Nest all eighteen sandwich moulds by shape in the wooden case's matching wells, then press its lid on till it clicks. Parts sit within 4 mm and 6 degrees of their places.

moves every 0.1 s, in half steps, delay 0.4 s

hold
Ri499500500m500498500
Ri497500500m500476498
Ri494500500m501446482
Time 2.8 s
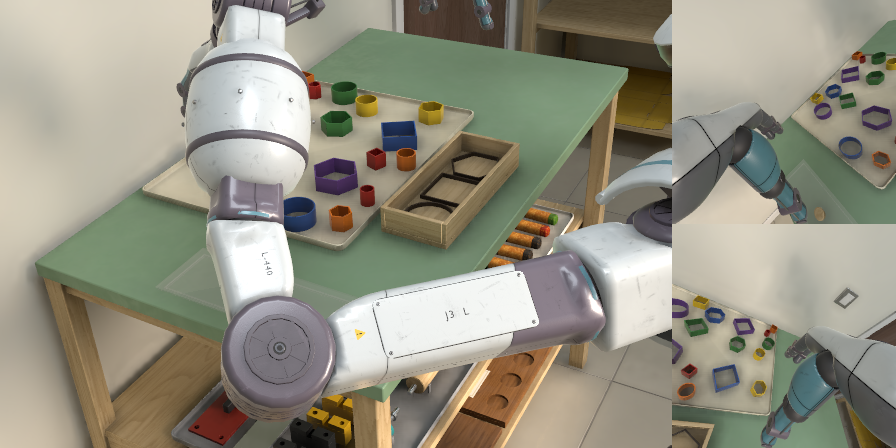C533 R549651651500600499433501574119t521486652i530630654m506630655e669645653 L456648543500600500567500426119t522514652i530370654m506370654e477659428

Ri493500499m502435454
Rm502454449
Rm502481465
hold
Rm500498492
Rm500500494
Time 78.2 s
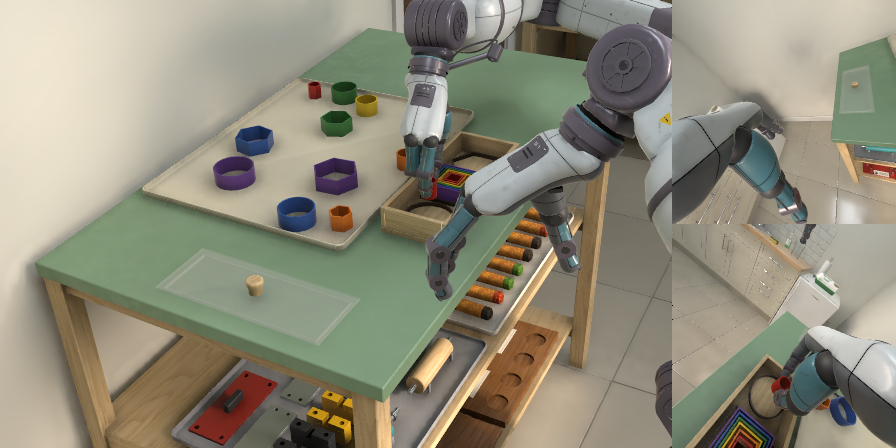C533 R529691569501600500463500407009t521536653i524578654m509555579e598656687 L539648450500600500599500513119t522514652i530370654m506370654e618651367

R500512500
R500510500
R500510500
R500510500
R500512500
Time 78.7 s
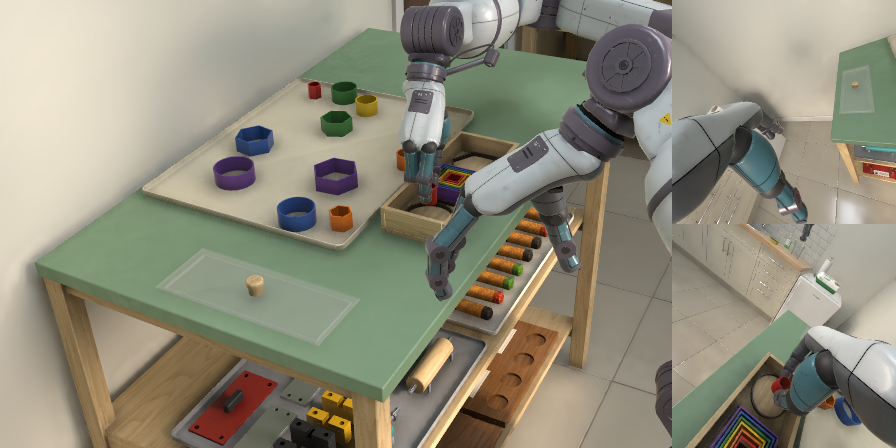C533 R529694569503600499463500407009t521536653i524578654m509555579e598658687 L539648450500600500599500513119t522514652i530370654m506370654e618651367

R500512500
R500512500
R500510500
R500510500
R500512500
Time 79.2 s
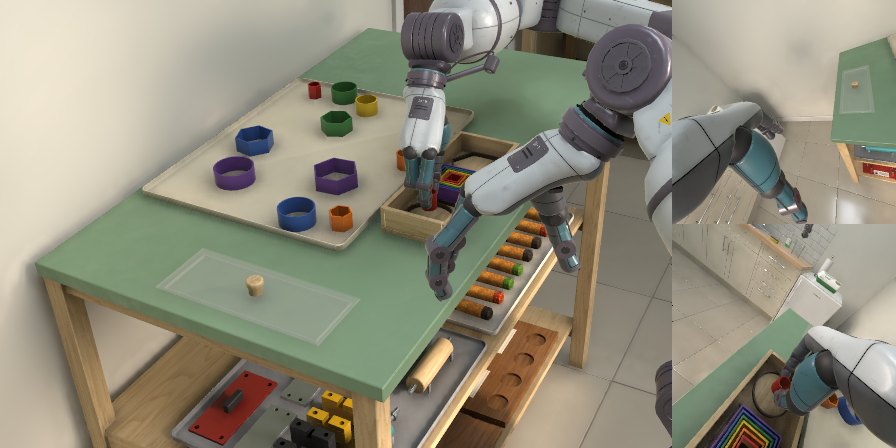C533 R529697569503600499463500407009t521536653i524578654m509555579e598660687 L539648450500600500599500513119t522514652i530370654m506370654e618651367

R500512500t503510498i501492498m500501499
R500512500
R500510500e502496502
R500510500
R500506500
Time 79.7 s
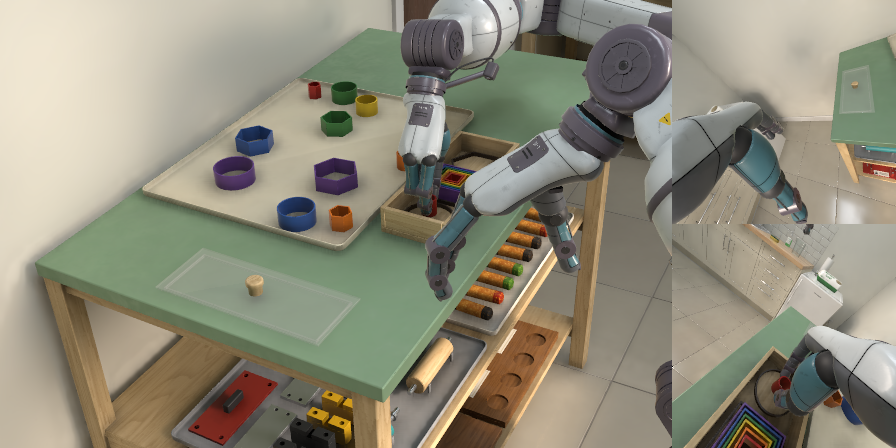C533 R529700569503600499463500407009t521536653i524578654m509555579e598661687 L539648450500600500599500513119t522514652i530370654m506370654e618651367

hold
hold
hold
R500498500t500505499i500495499
Rt500500499i500499500
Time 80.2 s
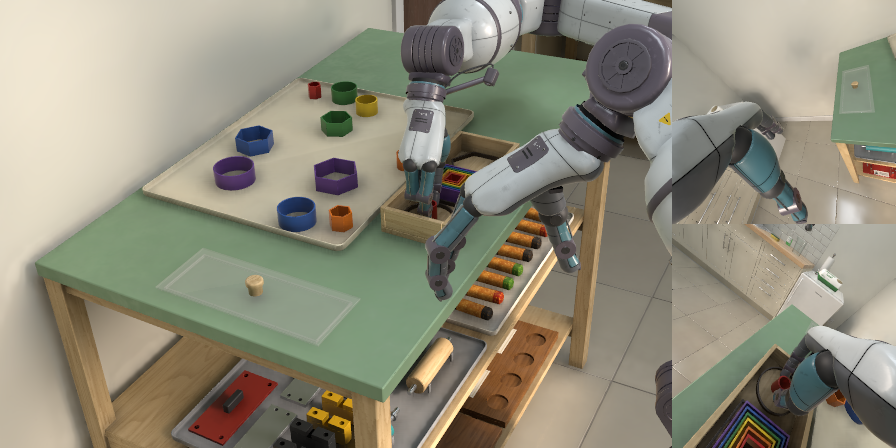C533 R529702569503600499463500407010t523537653i524578655m509556578e598661687 L539648449500600500599500513119t522514652i530370654m506370654e618651367

R500498500t500499500i500501500
hold
Rt500499500i500501500
Ri500501500
R500496500t501495500i500505500m500500501
R500490500t500496500i499505500m500499506
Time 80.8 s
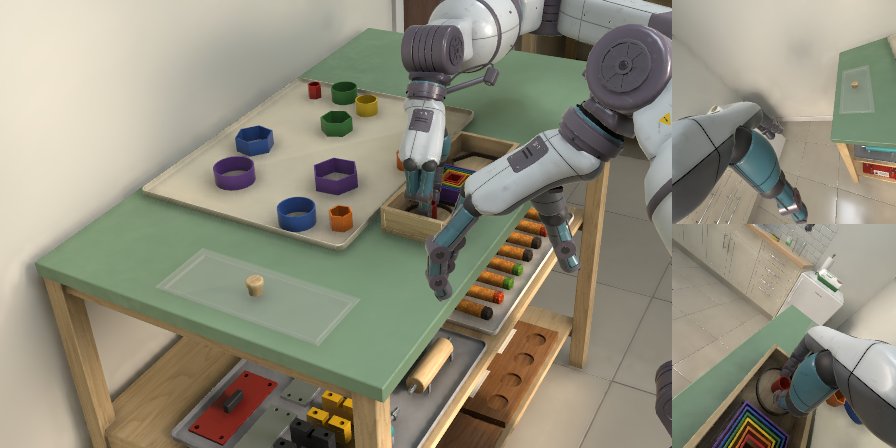C533 R529702569503600499463500407012t522535653i523580655m509556578e598661687 L539648450500600500599500513119t522514652i530370654m506370654e618651367

R500470500m500499507
R500450504t499500500m500500507
R496438526t499497500i499503500m499500507
R493440555500498502500t499494500i499506500m499501504
R489466587500496502500t499493500i499507500m500500503e547488528
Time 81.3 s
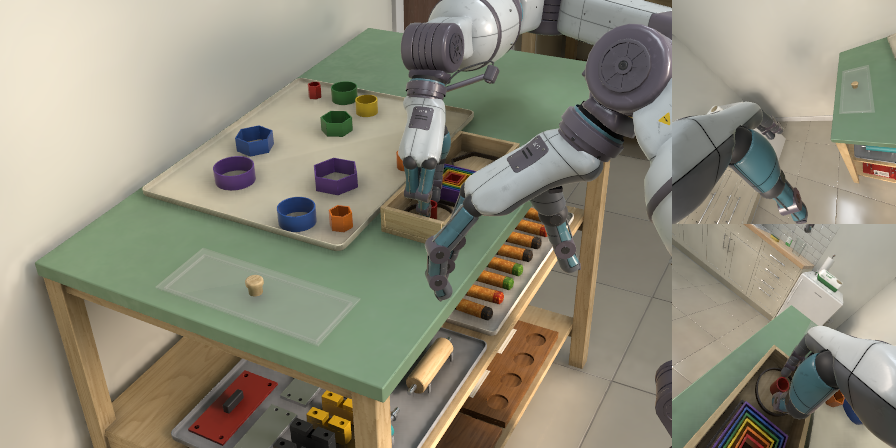C533 R529700569503600499463500407019t522531653i523585655m509555582e598661687 L539648450500600500599500513119t522514652i530370654m506370654e618651367

R487498607502494502500t500495500m500500502e559500535
R486522618502494500500m500500502
R486526618502494500500m500500502
R484526616502494500500m500499502
R485524610502496502500e546510520
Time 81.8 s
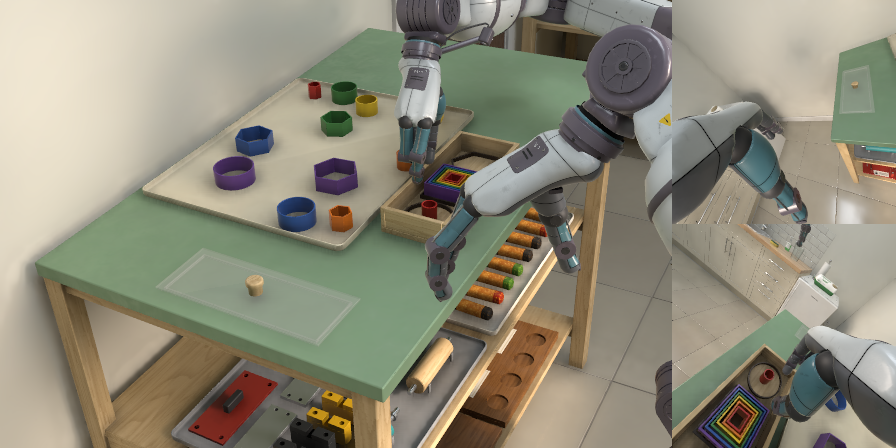C533 R528689581501600499465499406028t521525653i522592655m509555590e603657690 L539648449500600500599500513119t522514652i530370654m506370654e618651367

R488520591e542504519
R492512569502498500500e527502512
R495506537
R497502512
hold
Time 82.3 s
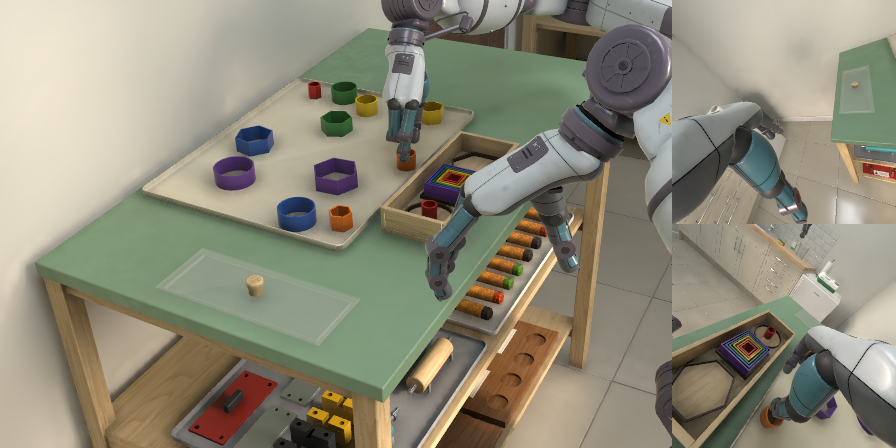C533 R524695610500600500469500405030t521523653i521593655m509554593e618661698 L539648450500600500599500513119t522514652i530370654m506370654e619651367

hold
hold
R502516500
R502532500t500502500i501496500
R502542502t500505500i501493500
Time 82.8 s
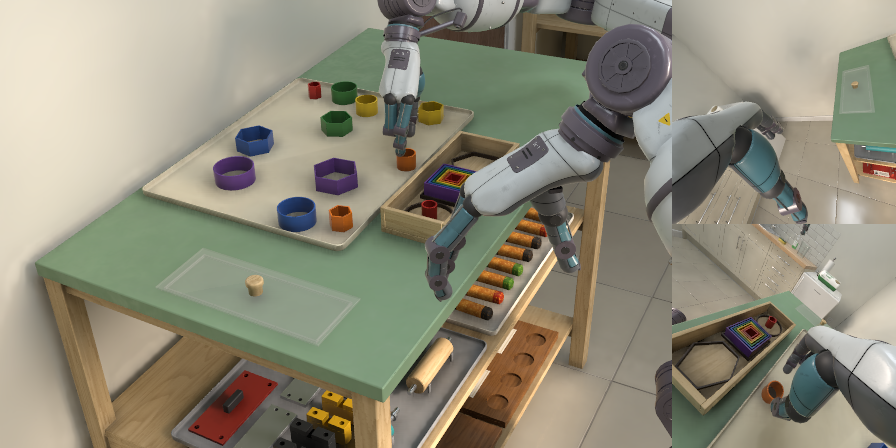C533 R523696617500600500470500405030t521523653i521593655m509554593e621662699 L539648449500600500599500513119t522514652i530370654m506370654e618651367

R500538502i501493500
R500524500t500504500i501493500
R500508500t500504500i501493500
Rt500504500i501493500
Rt499500500i500498500
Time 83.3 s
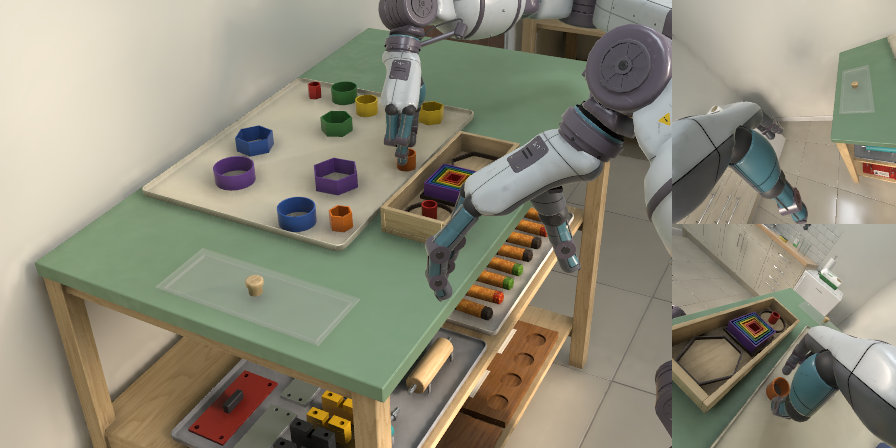C533 R523702617500600500470500405024t522526653i522588655m509554593e622664700 L539648450500600500599500513119t522514652i530370654m506370654e618651367

Rt500503499i500495498m500500499
Rt501507499i501492498m500500496
Rt501510498i501491498
R500498500t501510498m500500496
R500482500t501511498i501490498m500500496
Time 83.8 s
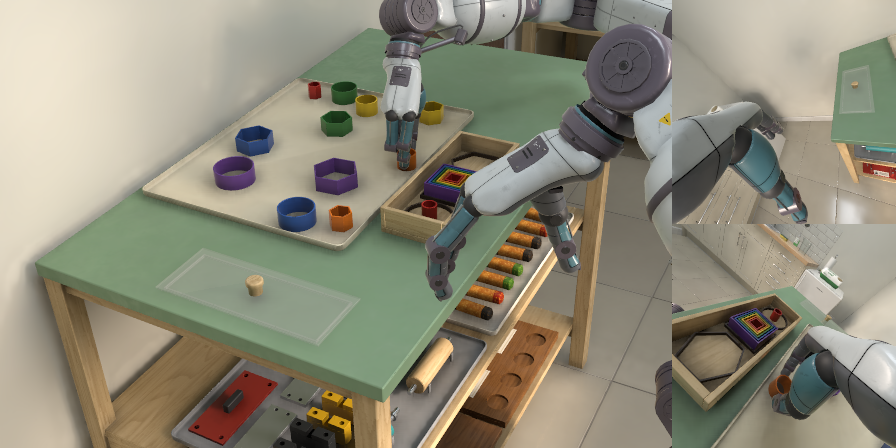C533 R523704617500600500470500405019t521528653i523582656m509554593e623665700 L539648449500600500599500513119t522514652i530370654m506370654e618651367

R500460498m500500496e498480500
R501434490m500500496e490472497
R504422476500498500500e481470494
R507436445500494500500m500500496e467476487
R509462417500494500500e456482482
